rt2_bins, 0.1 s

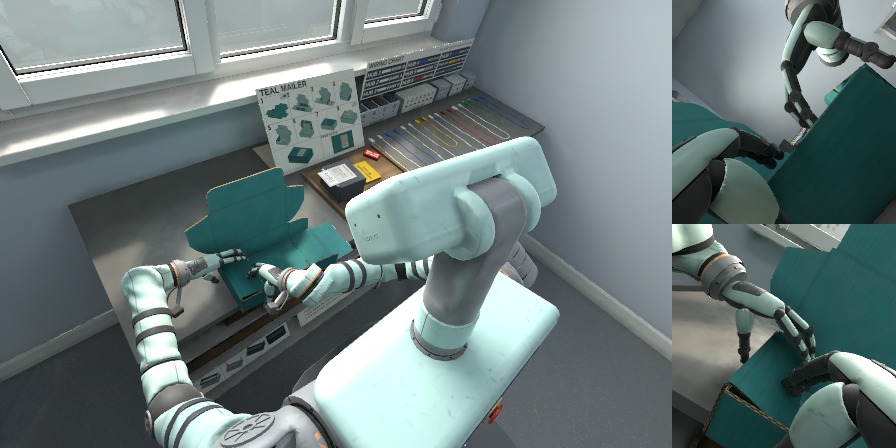R 438 46 783, 18 30 -94, 98 -9 16, 76, tips 13 -5 105, 18 83 105, 4 84 105. L 542 73 770, 4 -61 -79, 9 79 -61, 81, tips 12 11 103, 18 -89 104, 4 -90 106. Base. Camera 58 243 1537, 44 -50 -75, -63 -76 14

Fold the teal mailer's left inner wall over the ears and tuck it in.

0 127 128 130 128 128 128 0 128 124 127 128 131 128 127 133 128 128 127 130 115 127 128 8 128 121 128 128 135 128 128 132 127 128 128 128
